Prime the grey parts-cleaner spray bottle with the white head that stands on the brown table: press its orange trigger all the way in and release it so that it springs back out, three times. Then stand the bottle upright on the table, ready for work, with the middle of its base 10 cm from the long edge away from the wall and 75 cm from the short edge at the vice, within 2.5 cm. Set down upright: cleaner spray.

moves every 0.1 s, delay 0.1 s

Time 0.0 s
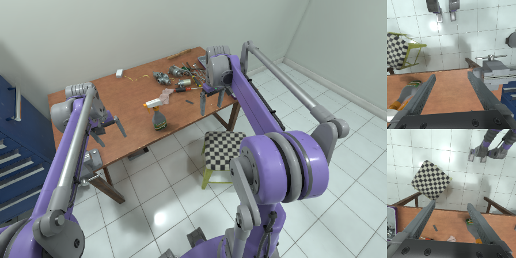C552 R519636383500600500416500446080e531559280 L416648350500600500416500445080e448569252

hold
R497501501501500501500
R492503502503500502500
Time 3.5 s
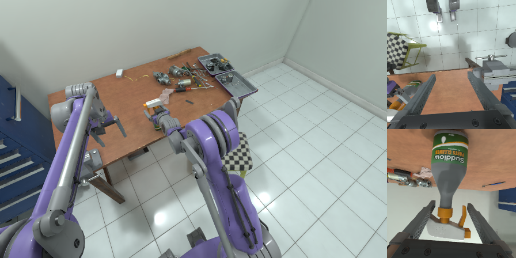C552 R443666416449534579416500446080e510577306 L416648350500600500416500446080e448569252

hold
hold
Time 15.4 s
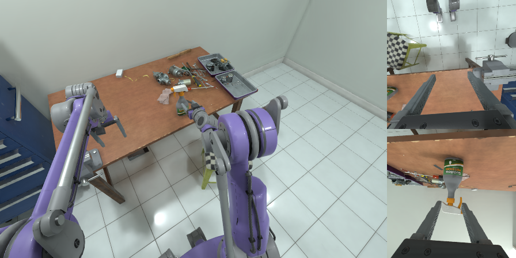C552 R491661421463534587408500461050e525569301 L416648350500600500416500446080e448569252

hold
hold
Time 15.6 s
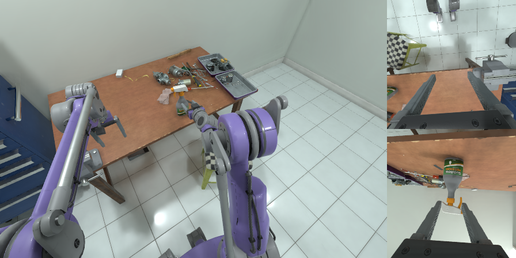C552 R491661421463534587408500461050e525569301 L416648350500600500416500446080e448569252

done
